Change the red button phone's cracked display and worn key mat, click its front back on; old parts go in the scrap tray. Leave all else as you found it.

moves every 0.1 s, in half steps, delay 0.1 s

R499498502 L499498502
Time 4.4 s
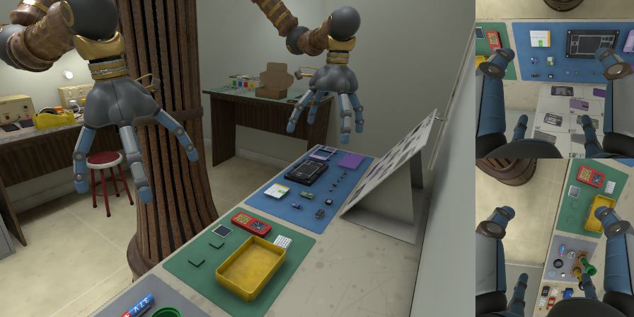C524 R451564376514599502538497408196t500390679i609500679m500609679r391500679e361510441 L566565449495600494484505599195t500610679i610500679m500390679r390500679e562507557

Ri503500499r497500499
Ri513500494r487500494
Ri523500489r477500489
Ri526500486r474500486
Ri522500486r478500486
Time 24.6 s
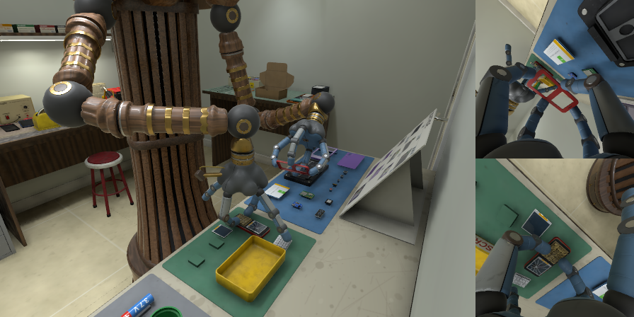C524 R503620409500600500564500577028t500476663i642500661m500524663r358500661e399540415 L546598450455557431538582543041t500529677i562500678m500469678r439500678e515593574

R498498501i492500506m500477483r508500506
R498492501t500513490i492500505m500479485r508500505
R498482501t500512491i492500505m500481486r508500505
R498468501t500511492i492500505m500482488r508500505
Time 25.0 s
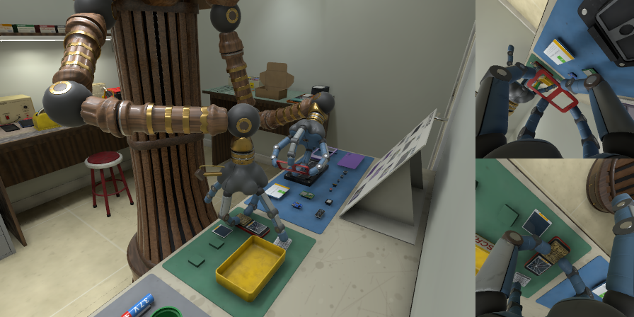C524 R503619409500600500564500577027t500476663i632500668m500523663r368500668e399540415 L546598450455557431538582543041t500529677i562500678m500469678r439500678e515593574

R498460501i492500505m500483489r508500505
R498462501t500510493i492500504m500484489r508500505
R497472503i492500504r509500504
R497484503i493500504m500485490r508500504
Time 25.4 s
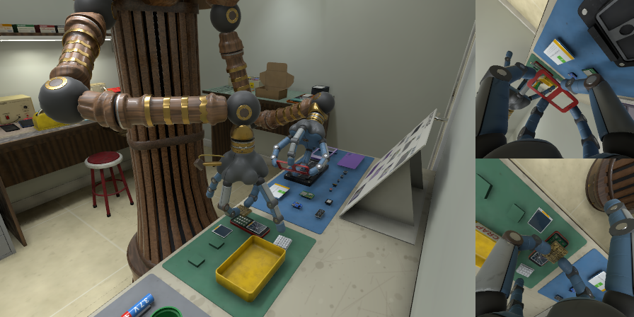C524 R503611409500600500564500577027t500476663i621500674m500523663r378500674e399537413 L546598450455557431538582543041t500529677i562500678m500469678r439500678e515593574

Rt500509494r506500503e507490496
Ri496500502m500486491
hold
Ri510500494r490500493
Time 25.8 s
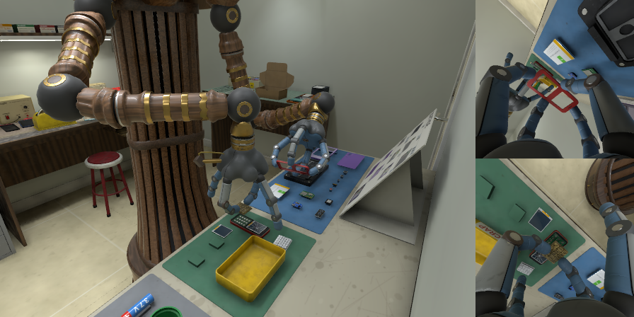C524 R503610409500600500564500577027t500476663i616500677m500523663r384500677e399536412 L546598450455557431538582543041t500529677i562500678m500469678r439500678e515593574

Ri513500492r489500493
Ri514500492r487500492
Ri513500491r485500490
Ri512500491r486500490
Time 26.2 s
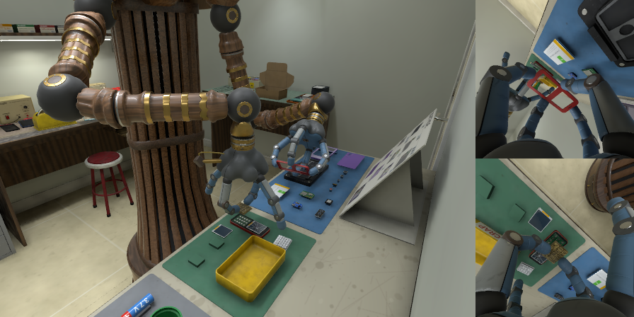C524 R503610409500600500564500577027t500476663i630500668m500523663r371500668e399536412 L546598450455557431538582543041t500529677i562500678m500469678r439500678e515593574

Ri510500492
hold
hold
hold
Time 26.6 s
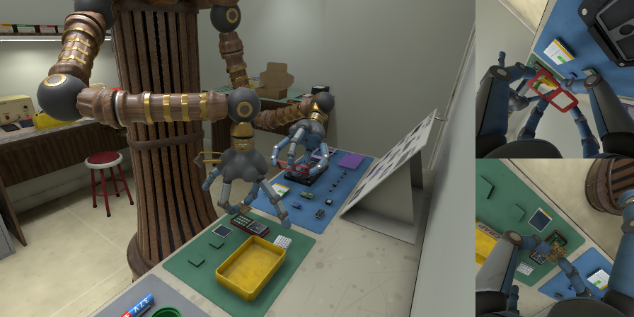C524 R503610409500600500564500577027t500476663i640500660m500523663r361500661e399536412 L546598450455557431538582543041t500529677i562500678m500469678r439500678e515593574

hold
R499498484
R501498462500498500500
R502500437500496500500
R501500418500496500500
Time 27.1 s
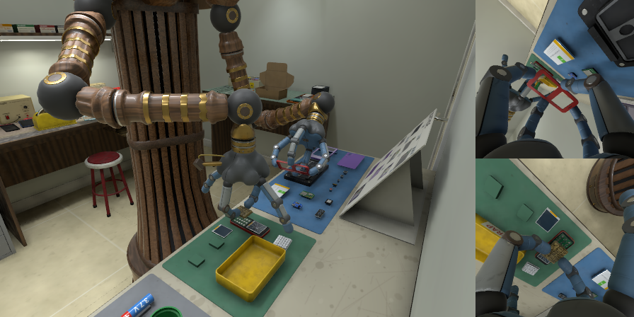C524 R504610403500600500563500577027t500476663i640500660m500523663r361500661e399535412 L546598450455557431538582543041t500529677i562500678m500469678r439500678e515593574

R500498408500496500500
R501498404498496499500
R504500405498496499500e534472494
R503504410e539472497
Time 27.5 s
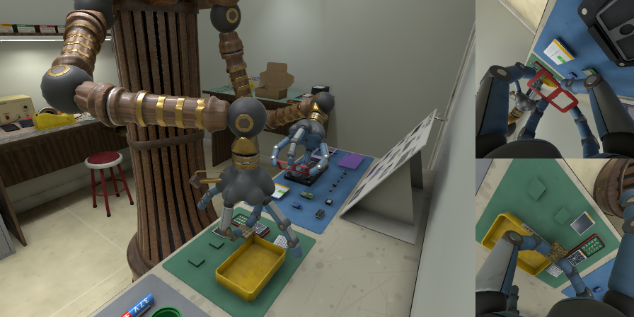C524 R504611382500600500561500580027t500476663i640500660m500523663r361500661e404531411 L546598450455557431538582543041t500529677i562500678m500469678r439500678e514593574

R501520433498498499500
R499540461498498499500
R499542484
R498532499
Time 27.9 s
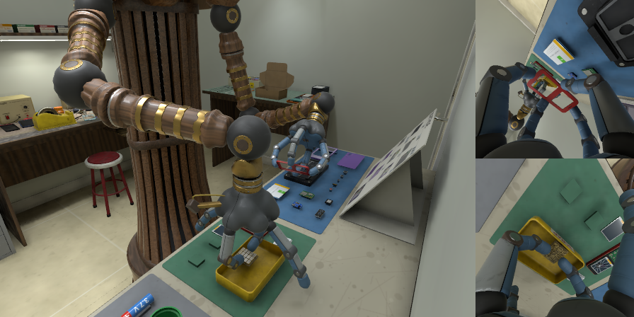C524 R505617369500600501559500581027t500476663i640500660m500523663r361500661e411528411 L546598450455557431538582543041t500529677i562500678m500469678r439500678e514593574

R497516505 Lt501473485i447500477m501545469r553498477
R497504503
hold
hold
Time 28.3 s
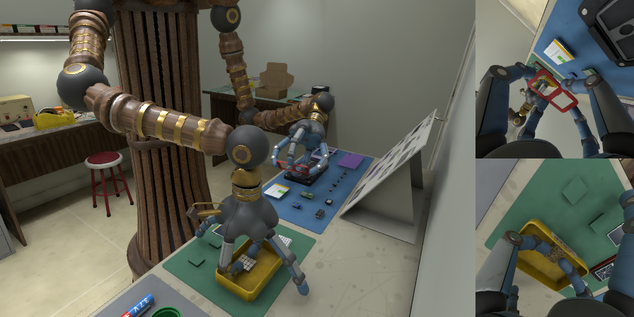C524 R505620369500600500559500581027t500476663i640500660m500523663r361500661e411530413 L546598450455557431538582543041t500530677i562501678m501469678r439499678e514593574

R498498501t500507495m500489493
Rt500502499m500496498
Rt500499500m500501500
R499496502t500498500
Rt500497500m500503500 Li447498477r553500476
Rt500498500i502500499r498500499
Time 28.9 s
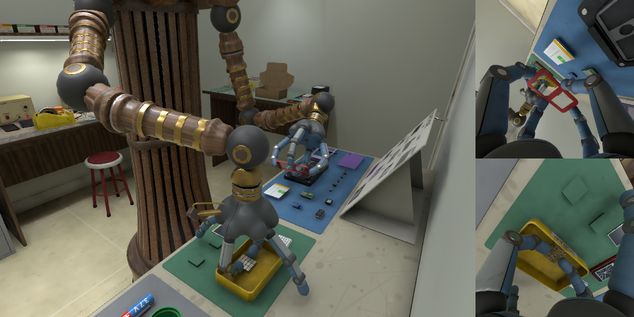C524 R505620369500600500559500581029t500475663i640500660m500524663r361500661e411530412 L546598450455557431538582543041t500530677i562501678m501469678r439499678e515593574

Ri502500500r496500498
Ri500500501
Ri501500500r497500498
Ri503500498r498500499
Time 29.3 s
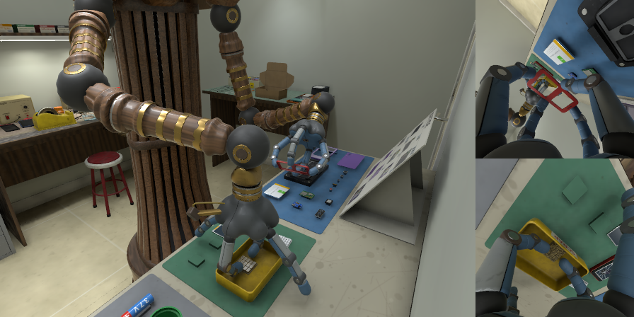C524 R505620369500600500559500581033t500474663i642500660m500526663r357500659e411530412 L546598450455557431538582543041t500530677i562501678m501469678r439500678e515593574

R498494501r499500500
R498478501r499500500
R497462505500504500500r499500500
R501460518500526500500
